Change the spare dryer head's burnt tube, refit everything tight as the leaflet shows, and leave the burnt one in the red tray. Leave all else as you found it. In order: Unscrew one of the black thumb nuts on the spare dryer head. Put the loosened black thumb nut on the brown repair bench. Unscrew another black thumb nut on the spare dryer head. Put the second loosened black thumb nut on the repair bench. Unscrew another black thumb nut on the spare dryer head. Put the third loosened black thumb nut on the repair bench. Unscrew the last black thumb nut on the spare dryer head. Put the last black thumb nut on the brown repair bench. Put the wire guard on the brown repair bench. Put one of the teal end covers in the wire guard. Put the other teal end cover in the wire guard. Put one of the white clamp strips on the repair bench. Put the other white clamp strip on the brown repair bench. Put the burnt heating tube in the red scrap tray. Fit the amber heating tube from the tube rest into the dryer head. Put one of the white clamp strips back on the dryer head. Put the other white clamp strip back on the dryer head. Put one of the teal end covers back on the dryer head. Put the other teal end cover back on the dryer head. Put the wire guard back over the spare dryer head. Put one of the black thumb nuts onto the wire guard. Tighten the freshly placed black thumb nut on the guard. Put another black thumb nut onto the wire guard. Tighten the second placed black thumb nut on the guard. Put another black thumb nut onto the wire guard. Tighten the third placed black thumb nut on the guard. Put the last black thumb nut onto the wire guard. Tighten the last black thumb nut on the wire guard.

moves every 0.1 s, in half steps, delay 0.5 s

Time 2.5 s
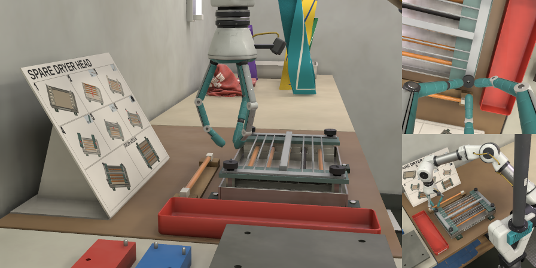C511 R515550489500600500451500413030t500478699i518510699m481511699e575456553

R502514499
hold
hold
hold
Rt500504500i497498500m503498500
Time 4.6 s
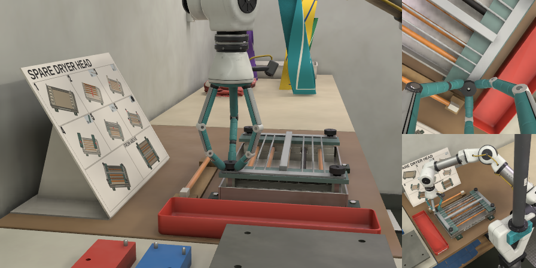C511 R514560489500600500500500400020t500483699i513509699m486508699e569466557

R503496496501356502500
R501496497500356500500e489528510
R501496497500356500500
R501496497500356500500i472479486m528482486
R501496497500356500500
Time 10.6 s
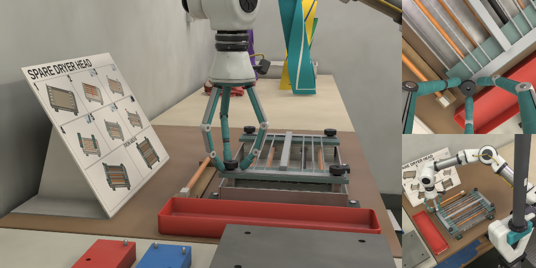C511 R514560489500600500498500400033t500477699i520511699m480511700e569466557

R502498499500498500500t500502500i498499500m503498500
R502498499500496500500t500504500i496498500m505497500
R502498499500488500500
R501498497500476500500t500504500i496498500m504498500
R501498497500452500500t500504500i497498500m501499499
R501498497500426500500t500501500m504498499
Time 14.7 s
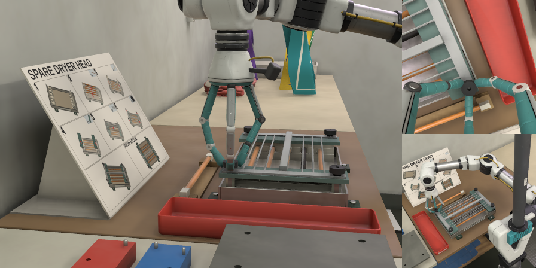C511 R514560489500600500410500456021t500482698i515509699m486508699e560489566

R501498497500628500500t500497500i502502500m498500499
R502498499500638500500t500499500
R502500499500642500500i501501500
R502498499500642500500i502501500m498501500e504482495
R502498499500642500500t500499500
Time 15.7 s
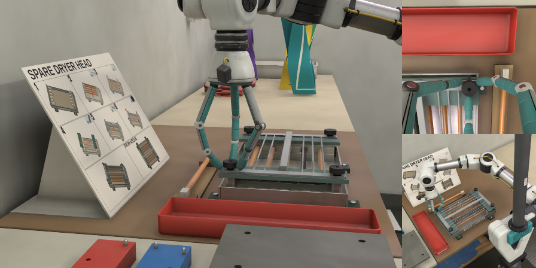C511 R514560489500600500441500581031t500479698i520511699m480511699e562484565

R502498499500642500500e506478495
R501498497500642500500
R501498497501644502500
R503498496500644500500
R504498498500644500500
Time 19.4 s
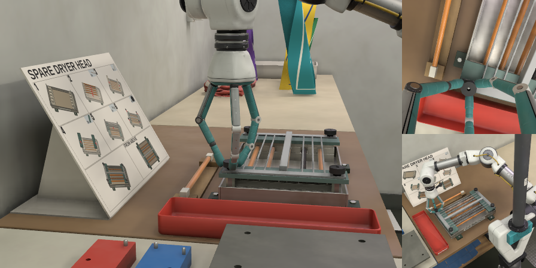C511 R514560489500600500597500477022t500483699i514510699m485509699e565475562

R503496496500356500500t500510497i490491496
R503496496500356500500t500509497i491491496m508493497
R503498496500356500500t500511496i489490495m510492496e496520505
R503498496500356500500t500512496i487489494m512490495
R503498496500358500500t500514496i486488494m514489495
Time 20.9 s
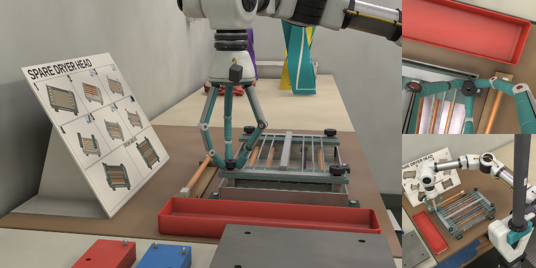C511 R514560489500600500404500528021t500483699i514509699m485509699e561487565

R502496499502494499500t500511497i489489496m511491496
Rt500513496i488487494m513490495
R502498499i487487494m514489494
hold
R502498499500504500500t500507498i493493497m507494497
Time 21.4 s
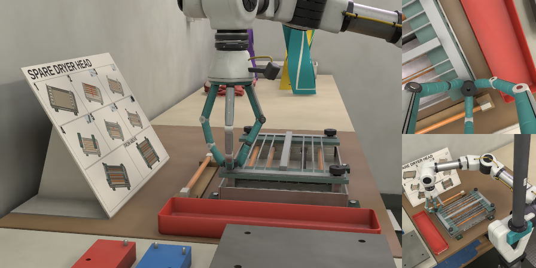C511 R514560489500600500410500457022t500483699i514509699m485509699e560489566

R502498499500510500500t500501500i500500501m500500501
R502498499500532500500t500499500i501501500m499501500
R502498499500564500500t500498500i501501500m498501500
R502498499500596500500i502501499m498500499
R504498498500620500500t500497500i502501500m497500500
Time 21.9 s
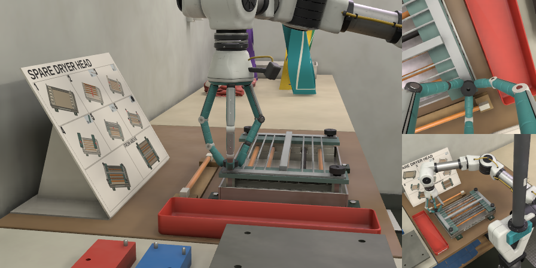C511 R514560489500600500410500456022t500483699i514509699m485509699e560489565

R504498498500634500500i502501500e503486496
R502498499500640500500i502501500m498501500
R501498497501642502500t500499500i502501500m499501500
R501498497501644502500
R501498497500644500500t500499500i502500500
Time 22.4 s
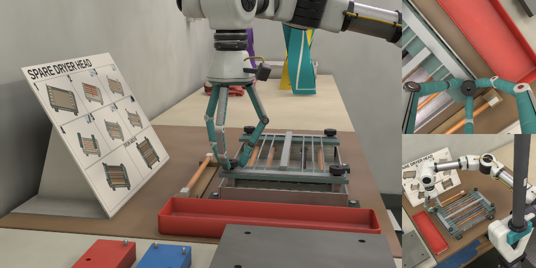C511 R514560489500600500400500503028t500480699i517510699m482510699e561488565

R501498497500644500500
R502498499500642500500e505484497
R504498498500642500500
R504498498500644500500
R504498498500644500500
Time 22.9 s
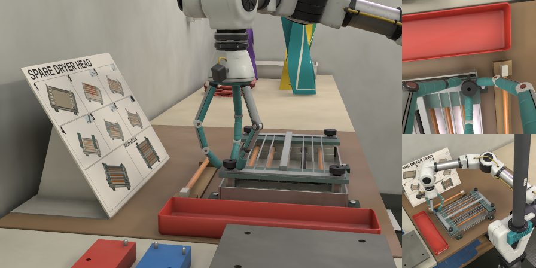C511 R514560489500600500450500587032t500477699i519512699m480511699e561484565

R502498499500644500500
R501498497500642500500
R501498497500642500500e509478486
R501498497502644499500
R503498496502644499500
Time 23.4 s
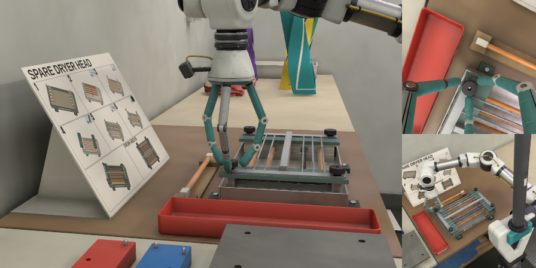C511 R514560489500600500549500587033t500477699i520511699m480511699e563480564

R504498498500644500500
R502498499500642500500
R502498499500642500500
R502498499500644500500
R501498497500644500500e511474483
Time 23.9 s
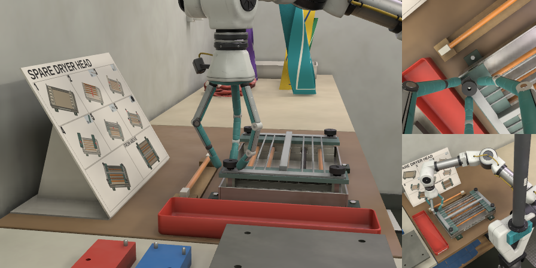C511 R514560489500600500600500503033t500477699i520511699m480511699e564475562

R501498497500644500500
R501498497500642500500
R503498496500618500500
R502498499500574500500
hold
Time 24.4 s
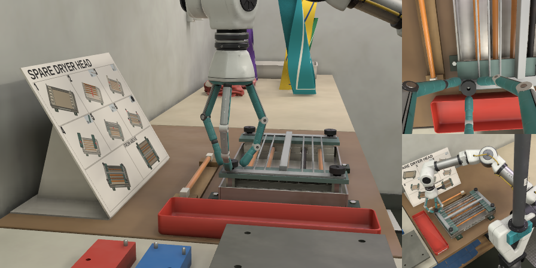C511 R514560489500600500554500416033t500477699i520511699m480511699e566470560

R502498499500512500500
hold
hold
hold
R501498497500498500500t500502500i498499500m502499500
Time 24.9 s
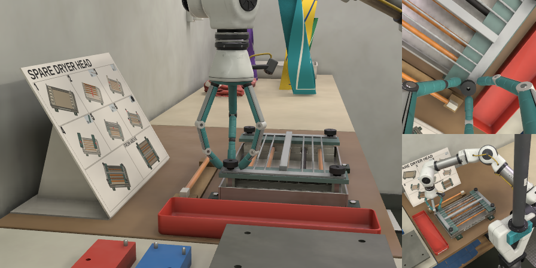C511 R514560489500600500485500401033t500477699i520511699m480511699e569466558

R501500497500494500500t500504500i497498500m503498500
R502500499500486500500t500504500m503498500
R502498499500476500500t500504500i497498500m503498500
R502498499500452500500t500499500i497499500m503498500
R501498497500426500500t500499500i497499500m503498500
R501498497500396500500t500503499m503499499
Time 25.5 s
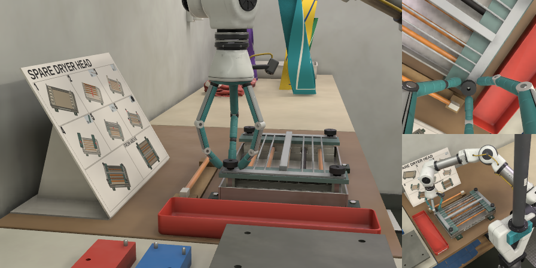C511 R514560489500600500484500401030t500479699i519510699m482510699e569466558

R504498498501376502500t500509498i492495497m509496497
R504498498501364502500t500509498
R504498498501360502500t500508497i490493496m511496496e488526506
R504498498502358499500t500508497i490492496m512496496
R502498499500356500500m512496496
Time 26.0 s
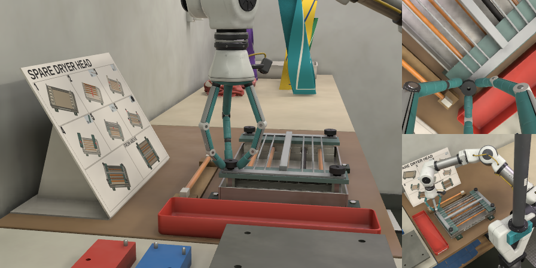C511 R514560489500600499523499403025t500480699i516510699m484507699e567468559

R502498499500356500500t500510498i489491496m514495496
R502498499500356500500t500511497i487490495m515495495
R502498499501356502500t500509498i489491496m514496496
R502498499501356502500t500510497i487490495m516495495
R502498499500358500500t500507498i490492496m512496496e493522504
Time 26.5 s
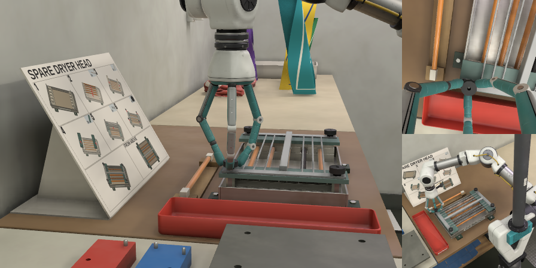C511 R514560489500600500594500467022t500482698i514510699m485506699e565474562

R502498499500358500500
R502498499500358500500m512497496
R501498497500356500500
R501498497500356500500
R501498497500356500500
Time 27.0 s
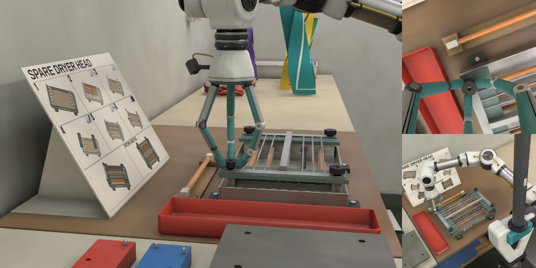C511 R514560489500600500577500564021t500483699i514510699m485507699e563479564

R501498497500356500500
R501498497500356500500t500509497i488490495m515495495e496518502
R501498497500356500500t500510497i487489495m516494495
R501498497500358500500t500509497i488491495m515496495
R501498497500358500500t500510497i487490495m516495495
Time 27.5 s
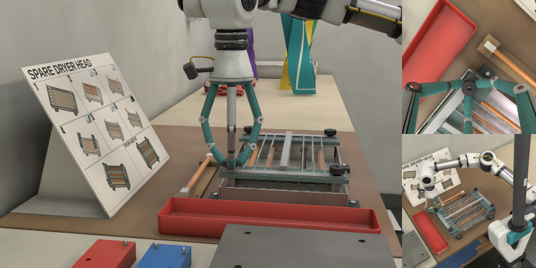C511 R514560489500600500485500599022t500483699i514511699m485507699e562483565

R501498497500356500500t500511497i485489494m518494494
R500498496500356500500
R502498495500364500500e496514497
R502498495500402500500t500511496
R503498496500446500500
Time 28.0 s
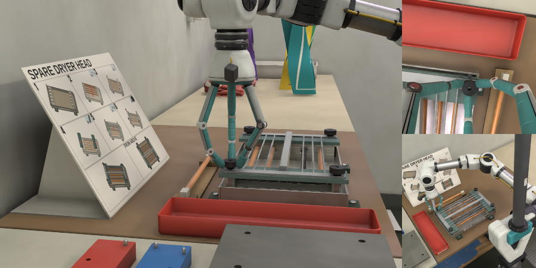C511 R514560489500600500408500538021t500483699i514511699m485507699e561487565

hold
hold
Rt500509497i487490495m516496495
Rt500510497i486489494m517495494
R502498495500504500500t500505499i493494498m509498498
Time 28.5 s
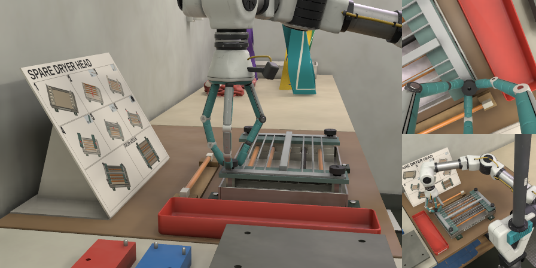C511 R514560489500600500409500458021t500483698i514510699m485507699e560489565

R502498495500510500500t500501500i499500500m500499500
R502498495500532500500t500499500i501501500m499500500
R503498496500564500500t500499500i501501500m499501500
R503498496500596500500t500498500i502501500m499501500
R501498497500620500500i502501500m499501500
R502498499500634500500t500498499i502501500m498500499e503484496
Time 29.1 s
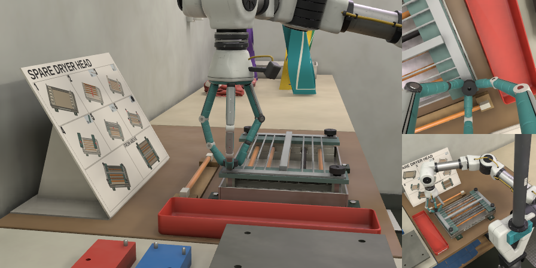C511 R514560489500600500409500458023t500483699i515511699m484507699e560489565

R502498499500640500500t500499500
R502498499500644500500
R501498497500644500500i501500500m499501500
R502498499500644500500t500499500i502500500m499502501
R501498497500642500500t500498500
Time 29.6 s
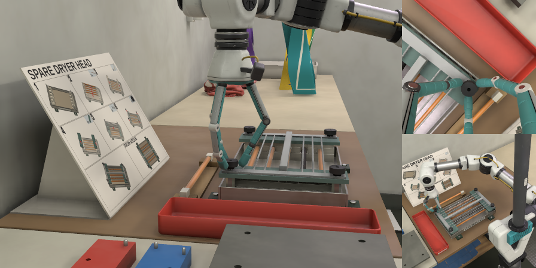C511 R514560489500600500403500522028t500480699i517512699m482509699e561487565

R502498499500642500500m499502501
R502498499500644500500e504482495
R503498496500644500500i501499500
R503498496500644500500t500499501
R503498496500642500500
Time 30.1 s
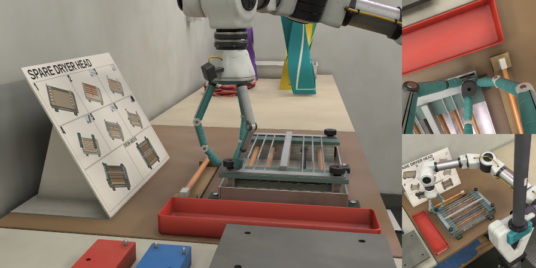C511 R514559489500600500469500595032t500478699i519512699m480511699e562484565

R502498499500642500500
R502500499502644499500e507480487
R502498499502644499500
R501498497500644500500
R503500496500642500500
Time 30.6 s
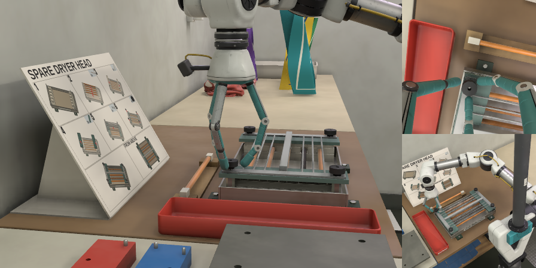C511 R514559489500600499566500576034t500476700i520511699m480512700e563480564

R502500499500642500500
R502498499500644500500
R502496499500644500500e511472483
R501496497500644500500
R501498497500642500500
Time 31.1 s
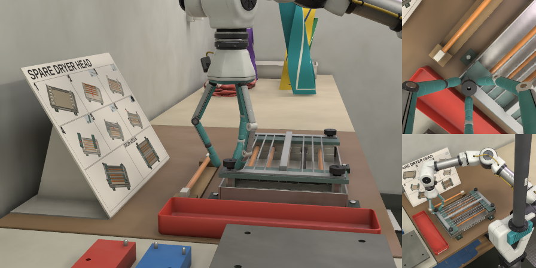C511 R514560489500600500598500483034t500476700i520511699m480512700e565475562

R501498497500642500500
R504498498500618500500
R502498499500576500500
R502498499
hold
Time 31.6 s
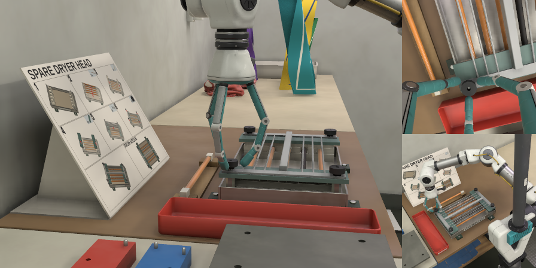C511 R514559489500600500536500407034t500476700i520511699m480512700e567469560

hold
hold
R501498497500498500500t500504500i498499501m503499500
R501498497500494500500t500506500i496498501m505498500
R501498497500486500500t500506500i496498500
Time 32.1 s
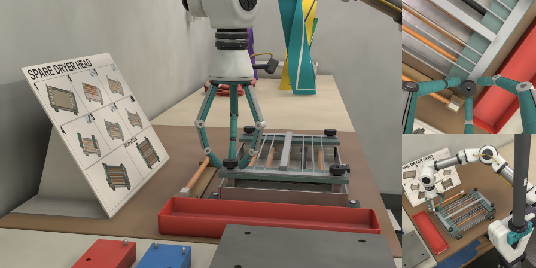C511 R514559489500600500483500401034t500476700i520511699m480512700e569466558

R504500498500476500500t500505500i495497500m504497500
R502498499500452500500t500504499i496498499m503498499
R502498499500426500500t500508497i490494497m509495497
R501498497500396500500t500512495i486491494m515492494
R501498497500376500500t500512495i486490494m515492494
R501498497501364502500t500512496i486490494m515492494
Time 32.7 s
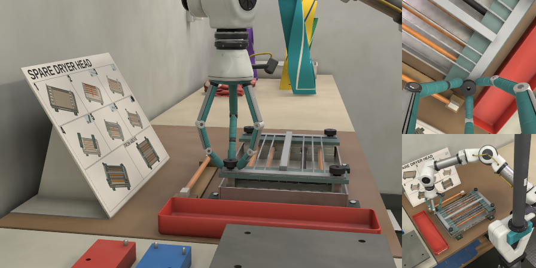C511 R514559489500600500488500401025t500481700i517510700m484510700e568466558

R501498497501360502500t500513496i485489494m516491494
R501498497501358502500
R501498497500356500500m515491494e489526505
R501498497500356500500i485489493
R501496497500356500500
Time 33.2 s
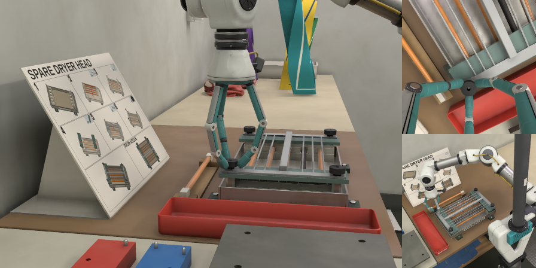C511 R514560489500600499549499413022t500483699i515509699m485509699e566471561

R503498496500356500500
R503498496500356500500
R503498496501358502500
R503496496500358500500
R503496496500356500500
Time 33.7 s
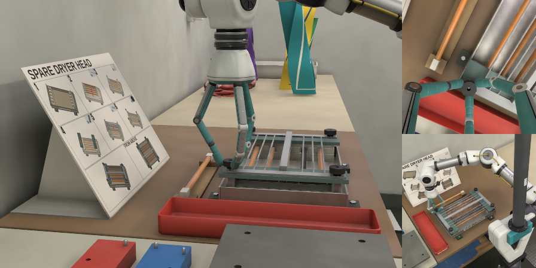C511 R514560489500600500600500497022t500483699i515509699m486509699e564476563

R503498496500356500500e496520505
R503498496500356500500
R503496496500356500500
R503498496500356500500
R503496496500358500500
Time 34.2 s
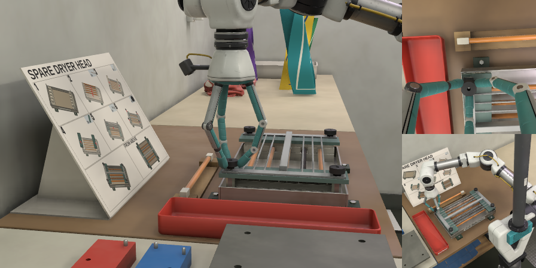C511 R514559489500600500554500584022t500483699i515509699m486509699e562481564

R503498496500358500500
R503496496500358500500
R502496499500356500500
R502496499500356500500
R502494499500356500500e496512502
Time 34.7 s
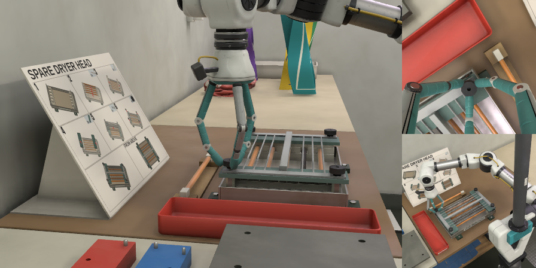C511 R514559489500600500455500590022t500483699i515509699m486509699e561485565

R502494499500364500500
R501494497500402500500
Ri485489494m515489494
hold
hold
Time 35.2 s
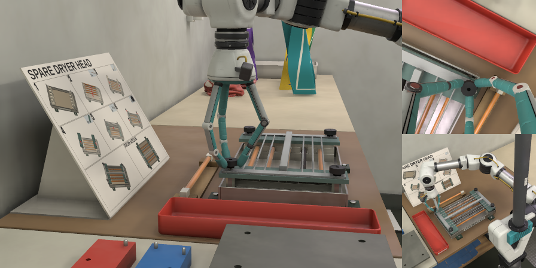C511 R514559489500600500400500508022t500483699i515509699m486509699e561488565

hold
hold
R504484498500504500500
R507470505500510500500
R520458530500530500500
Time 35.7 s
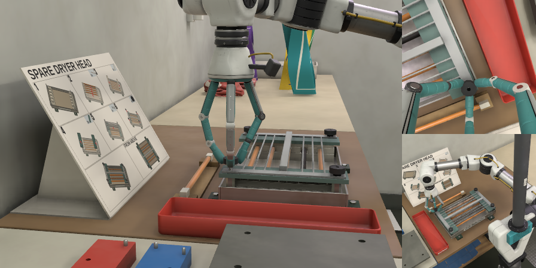C511 R514558489500600500410500456021t500483699i515509699m486509699e560489566

R540460560502550499500
R559470593502570499500e525468606
R573482616500584500500e535470630
R582492629500590500500e547476644
R585496634499594498500e556480644
R586500633501596497500
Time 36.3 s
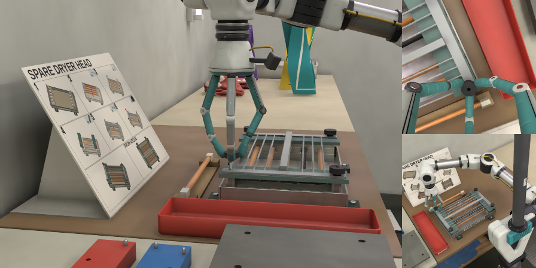C511 R516554491500600500406500465021t500483699i515509699m486509699e562485571

R585500632501596497500
R584498630501596497500
R585498632501596497500e593494625
R585500632501596497500e604494620
R585500632501596497500t500512497i484489494m514488494e614500617
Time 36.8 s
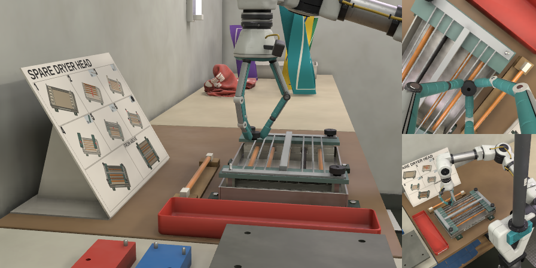C511 R532551520499600500405499532021t500483699i515509699m486509699e572479600

R585502632501596497500e622508611
R583500631501594497500e629514602
R584500630502594499500e640520597
R583500631502594499500t500513496i486490495m516490494e647530589
R584506628502594499500e647542577
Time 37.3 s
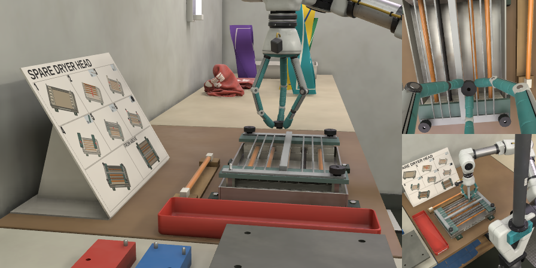C511 R547552545499600500442500581021t500483699i515509699m486509699e591477626

R579516624501592497500e647554568
R572534609501588497500e637562556
R562554594501582497500e618566541
R547574570502576499500e592558527
R534586548502568499500e565554518
